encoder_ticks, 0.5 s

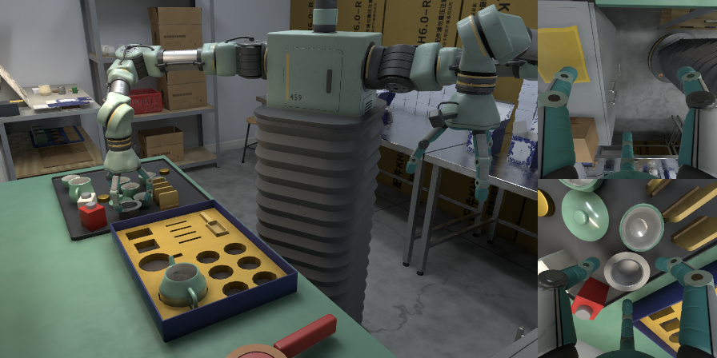R joints 89 72 -111 109 -122 82 114, 404 -416 962, 0 0 -100, 14 99 0, 87, tips 0 -52 147, 45 26 147, -45 26 147. L joints 123 75 -109 117 -118 121 -90, 376 403 1181, 0 0 -100, 0 -100 0, 142, tips 0 82 147, 71 -41 147, -71 -41 147. Torso joints 492. Base. Camera 1157 428 1456, -82 -43 -38, -47 88 0
3056,2864,785,3291,662,2978,3342,87,0,-52,147,45,26,147,-45,26,147,3445,2904,809,3381,701,3423,1024,142,0,82,147,71,-41,147,-71,-41,147,492,0,0,2048

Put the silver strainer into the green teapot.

3027,2856,785,3279,657,2947,3357,85,0,-51,147,44,25,147,-44,25,147,3445,2905,809,3381,701,3424,1024,142,0,82,147,71,-41,147,-71,-41,147,492,0,0,2048
